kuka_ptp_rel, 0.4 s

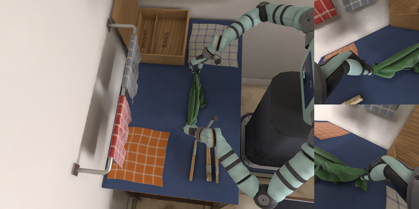R joints 38 48 -39 106 58 -65 79, 529 -142 60, -1 42 -91, 100 0 -1, 0, tips 13 35 106, 19 43 106, 4 41 106. L joints 41 49 -42 105 57 -63 81, 533 137 60, -1 -43 -91, -100 1 1, 0, tips 12 -36 105, 18 -38 104, 8 -45 108. Torso joints 236. Base. Camera 519 560 1364, 13 -37 -92, -99 -12 -9

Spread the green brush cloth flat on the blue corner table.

R: PTP_REL {A1 1.31, A2 -2.36, A3 -0.94, A4 -6.14, A5 -0.54, A6 3.53, A7 -4.04}
R: GRIP(0.4)
R: SET_middle({middle_x -0.3, middle_y -0.9, middle_z 0.7})
L: PTP_REL {A1 1.04, A2 -2.65, A3 -1.07, A4 -6.64, A5 -0.75, A6 4.06, A7 -4.41}
L: GRIP(0.6)
